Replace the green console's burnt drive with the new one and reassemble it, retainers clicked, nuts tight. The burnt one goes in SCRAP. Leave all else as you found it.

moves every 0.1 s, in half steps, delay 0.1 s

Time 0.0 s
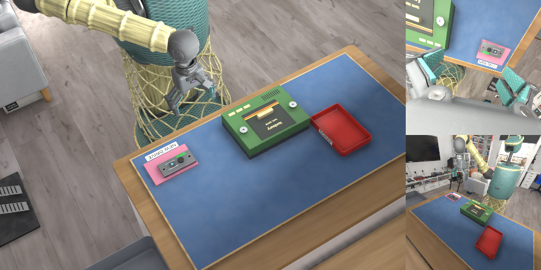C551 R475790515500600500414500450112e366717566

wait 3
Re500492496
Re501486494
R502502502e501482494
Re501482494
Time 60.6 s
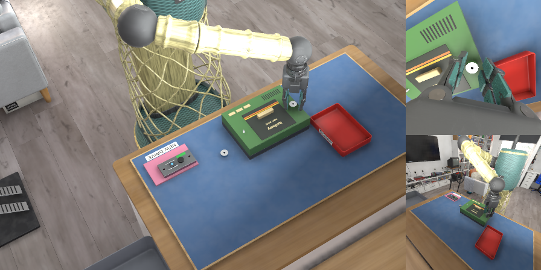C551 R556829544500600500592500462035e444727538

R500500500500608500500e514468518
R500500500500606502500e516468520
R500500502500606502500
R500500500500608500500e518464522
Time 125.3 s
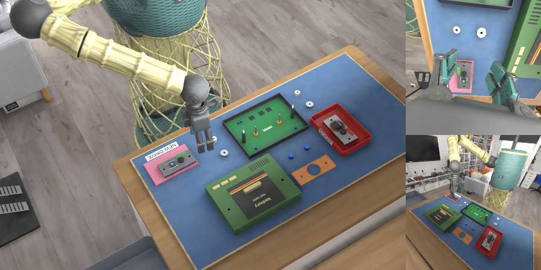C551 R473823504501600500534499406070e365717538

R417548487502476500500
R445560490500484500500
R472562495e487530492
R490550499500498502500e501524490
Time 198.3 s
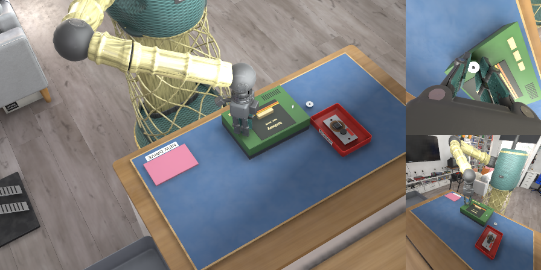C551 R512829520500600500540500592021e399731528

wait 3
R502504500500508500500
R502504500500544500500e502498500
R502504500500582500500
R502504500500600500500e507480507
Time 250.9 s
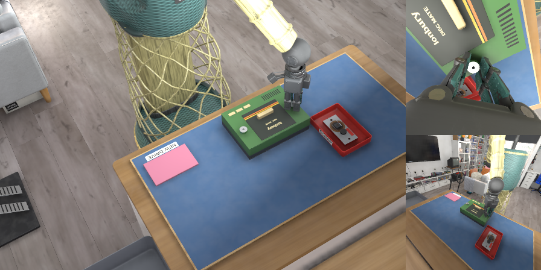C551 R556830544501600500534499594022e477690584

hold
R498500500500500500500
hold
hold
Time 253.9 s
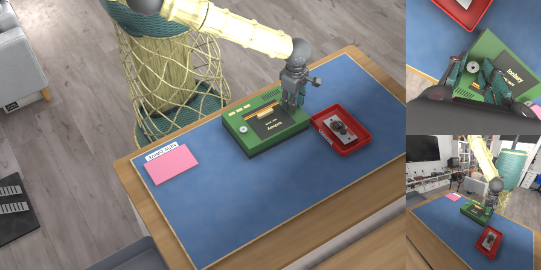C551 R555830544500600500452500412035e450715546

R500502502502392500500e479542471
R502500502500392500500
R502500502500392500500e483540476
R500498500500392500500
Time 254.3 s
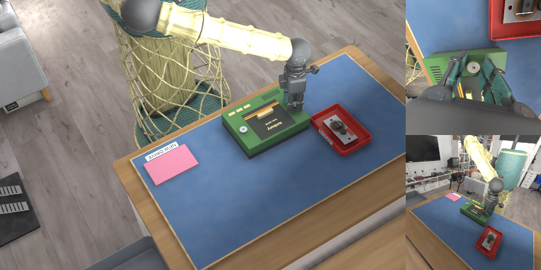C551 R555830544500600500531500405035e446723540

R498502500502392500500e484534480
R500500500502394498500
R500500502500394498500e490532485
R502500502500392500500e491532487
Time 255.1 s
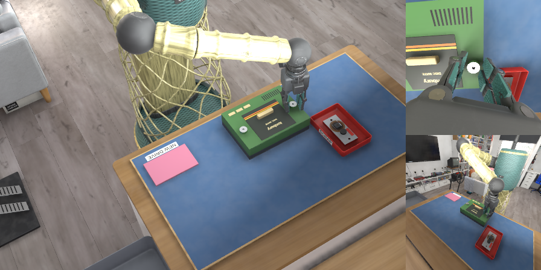C551 R555830544500600500594500533035e441736534

R500500500500398500500e493526491
R500500502502396500500
R502500502502396500500e495522493
R500500500500398500500e495520493
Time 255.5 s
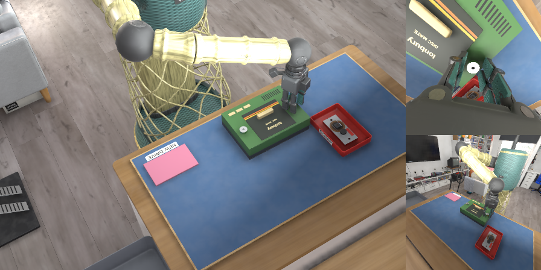C551 R555830544500600500544500590035e440741532

R500500500500400500500e495522493
R500500500500432500500
R500500500500474500500
hold
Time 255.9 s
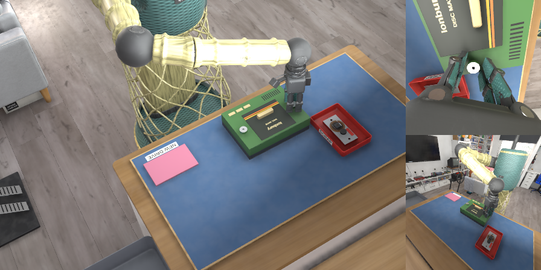C551 R555830543500600500496500600035e439744531

hold
R500500502500500500480
hold
hold
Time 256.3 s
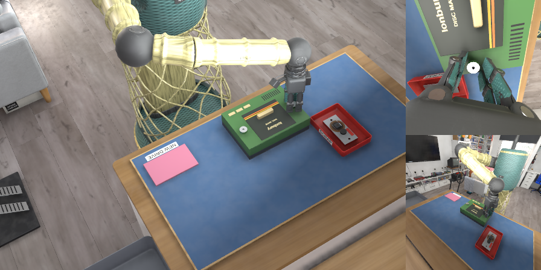C551 R555830543500600500496500600022e439744531

hold
R502500500500504500500
R502500500500534500493
R500500500500574500504e500490502
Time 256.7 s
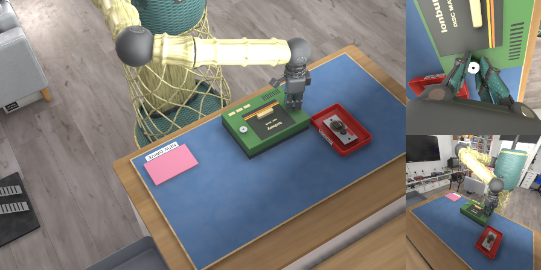C551 R555830543500600500507500600021e440743532

R500500500500598500500
R500500500500604500500e505478507
R500500500500604500500e505480507
R500500500498602500500e505482507
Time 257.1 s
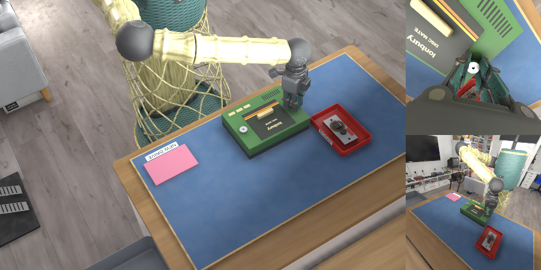C551 R555830544500600500573500568021e440739533

R500500500498602500500
R500500500500602500500e509476509
R500500500500604502500
R500500500500604502500e511474511
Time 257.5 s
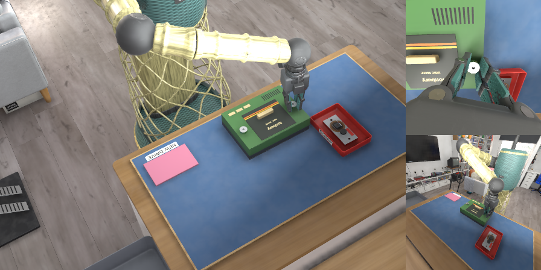C551 R555830544500600500600500498021e442733535

R500500500498602502500e509476511
R500500500498604502500
R498500500500606502500e512468515
R498500500500606502500e512470515
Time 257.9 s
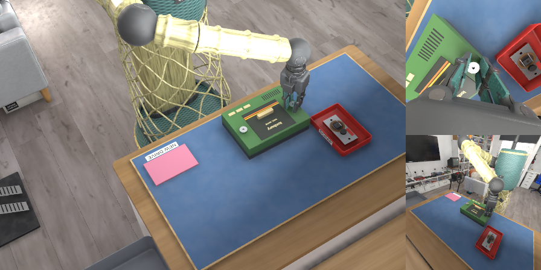C551 R555830544500600500569500428021e444727538

R498500500500606502500e514468518
R498500500500608502500e516466520
R498500500500608502500
R498500500500608502500e519464524
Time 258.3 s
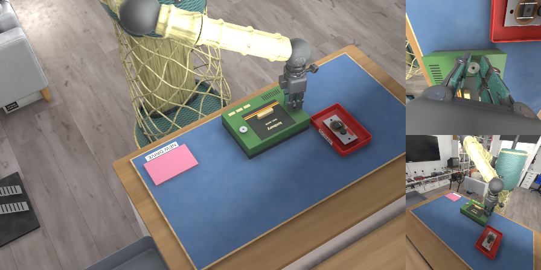C551 R556830544501600500496500400021e447720542

R498500500500610502500
R498500500500612502500e523462529
R498500500498612502500
R498500500498612502500e528460535
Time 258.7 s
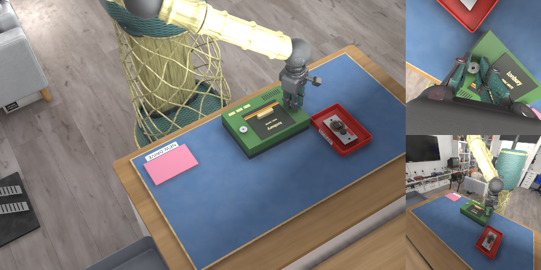C551 R556830544501600500424501435021e451711548

R498500500500614502500
R498500500500616502500e535458546
R498500500500618502500
R498500500500618504500e542460553
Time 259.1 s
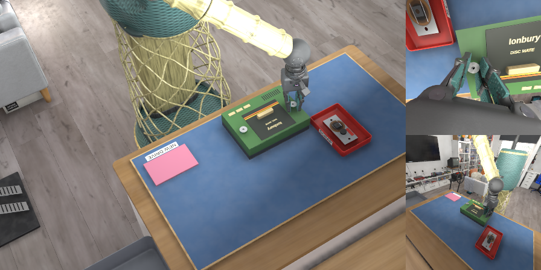C551 R556830544501600501401501517021e458703557

R498500500498618504500
R496500498498618504500e546464560
R496500498498618502500
R496500498498618502500e547470566
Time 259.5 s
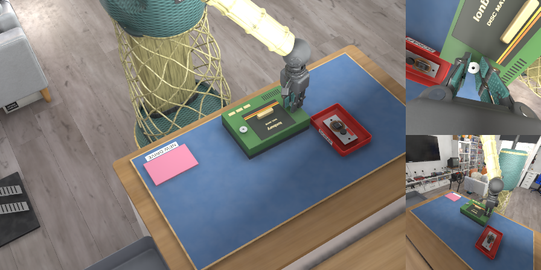C551 R556830544501600501450500587021e467695569

R496500498498610502500
R496500498500596502500
R496500498500586504500
R496500496498560504500
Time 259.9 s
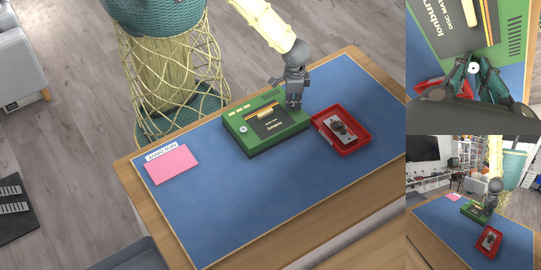C551 R556830544501600501523499597021e476691582

R496500496498528502500e523494531
hold
hold
R500500500500500500500
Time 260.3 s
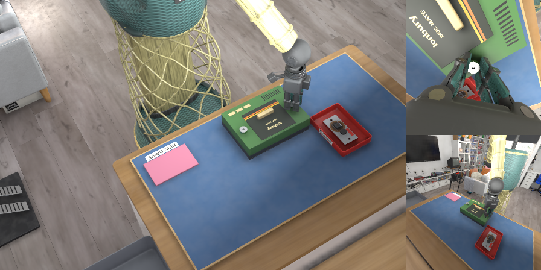C551 R556831544501600501535499594021e478690585

hold
hold
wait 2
R496500498500494500514
R496500496498482502500
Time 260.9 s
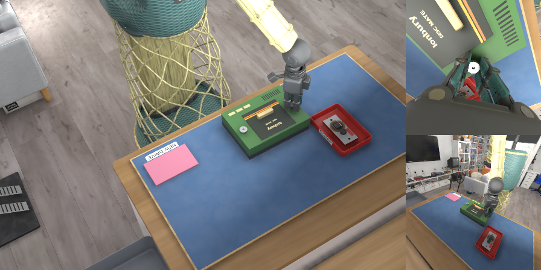C551 R556831544501600501535499594021e478690585

R496500498498446502500
R500500502500410500500e464512448
R500500502502390500500
R500500500502384500500e451524432
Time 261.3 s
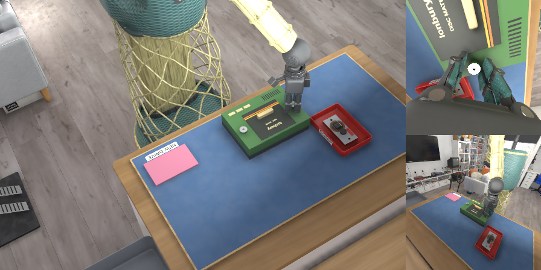C551 R555830544500600500487500599035e472692576

R502500500502382500500
R502500502502382500500e453532434
R500500502500382498500
R500500500500382498500e456538443
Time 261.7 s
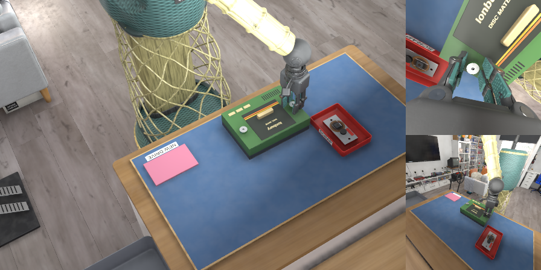C551 R555830544500600500415500553035e462698563

R500500500502382500500
R502500500502384500500e464544448
R502500502500386500500
R500502502500386500500e471544458
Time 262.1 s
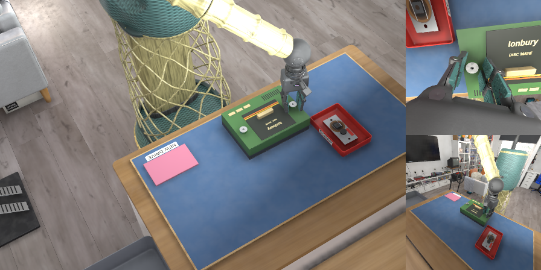C551 R555830543500600500405500468035e454707552

R500500502500386500500
R500500500502388500500e472544463
R500500500502390500500
R502500502500392500500e479540471
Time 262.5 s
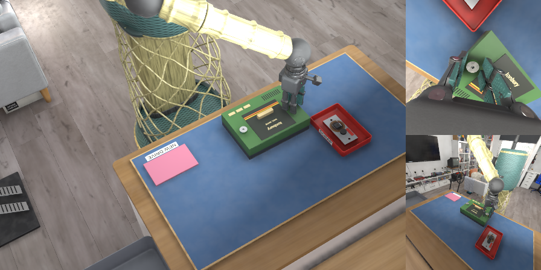C551 R555830543500600500462500408035e449717544

R502500502500394500500
R500500502500394500500e482538478
R500500500500392500500
R500502500502392500500e484536480
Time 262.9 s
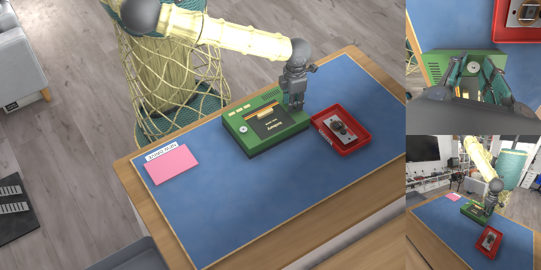C551 R555830543500600500540500408035e445725539

R502500500502392500500
R500500502500394500500e486530484
R502498502500394498500
R500500502502394500500e489532487
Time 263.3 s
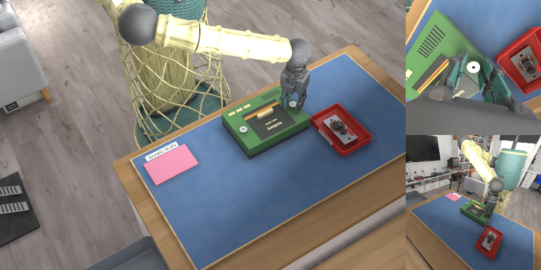C551 R555830544500600500594500465035e443731536

R500500500500396500500
R500502500500398500500e491528489
R500498500500398500500
R500500500500398500500e495524491
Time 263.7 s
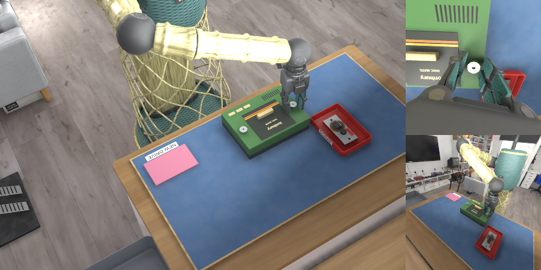C551 R555830543500600500591500542035e441737534

R502500502500396500500e495526491
R502500502502396500500
R500500500502398500500e493522493
R500500500500400500500
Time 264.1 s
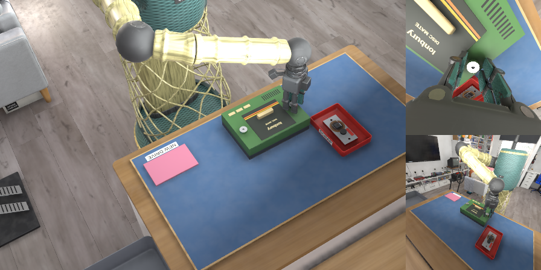C551 R555830543500600500536500593035e440742532

R500500500500432500500e494514495
R500498500500472500500
hold
R500500502
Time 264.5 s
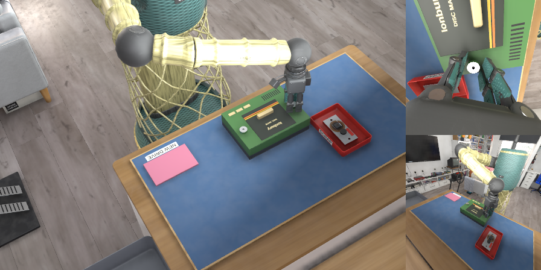C551 R555830543500600500496500600035e439744531

hold
hold
R500500500500502500480
hold
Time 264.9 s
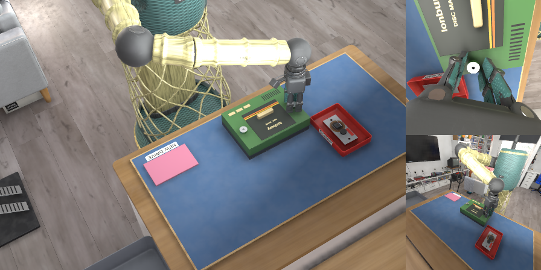C551 R555830544500600500496500600035e439744531

R500500500500500500500
hold
R502500500500516500500
R502500500500556500500e502492502
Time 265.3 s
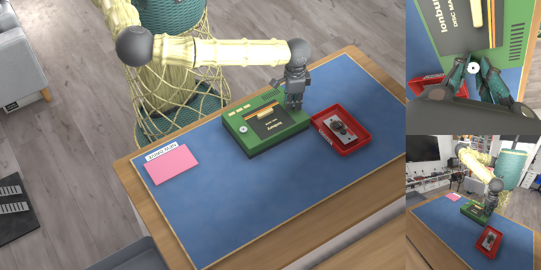C551 R555831543500600500498500600023e439743531

R502500500500588500500
R500498500500600500500e504484504
R500498500500602500500
R500498500500604500490e503480506
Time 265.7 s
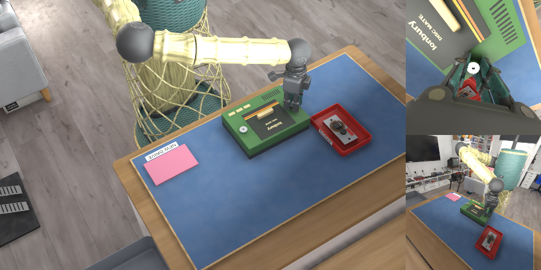C551 R555831544500600500558500581023e440739533

R500498500498604500500
R500498500498602500500e505476509
R500498500498602500500
R500498500498604500500e509472511
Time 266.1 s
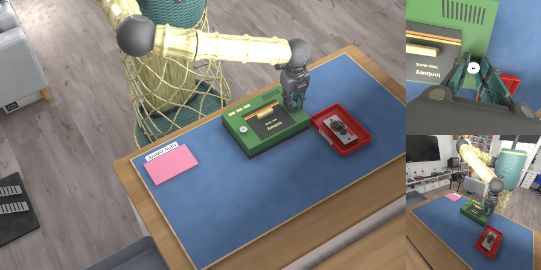C551 R555831544500600500598500518023e442734534

R500498500498604500500
R500498498500602500500e509474511
R498498498500604500500
R498498498500606502500e512468515
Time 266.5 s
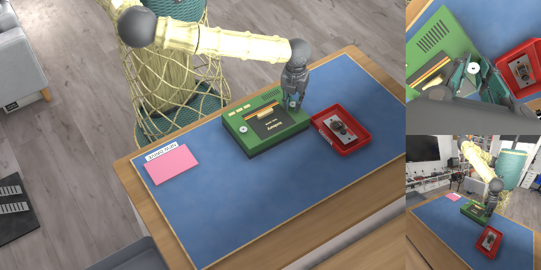C551 R555831544500600500583500444023e444728537

R498498500500608502500e512468517
R498500500498608502500e514466520
R498500500500608502500
R498500500500608502500e519462524
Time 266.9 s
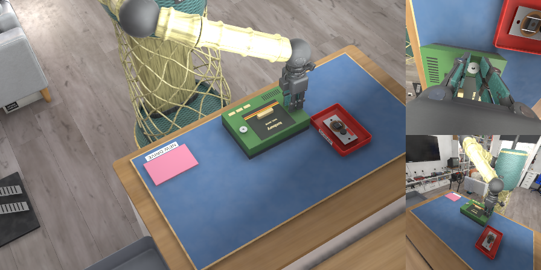C551 R556831544501600500516500401023e447721541

R498500500500608502500e519464524
R498500500500610502500
R496500500500612502500e523460531
R498500500498614502500
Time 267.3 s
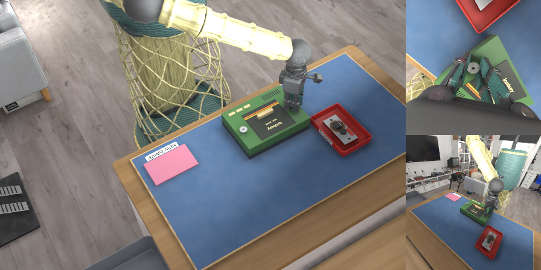C551 R556831544500600501439501420022e451713547

R498500500498614502500e528458539
R498500500498616502500
R496500498498618502500e535456546
R496500498498618502500
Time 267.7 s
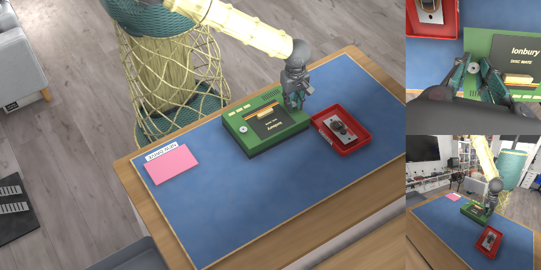C551 R556831544501600501400501495022e457704556

R496500498500618502500e542460555
R496500498500618502500e542464557
R498500498500614502500
R500500500500476500500e491508487
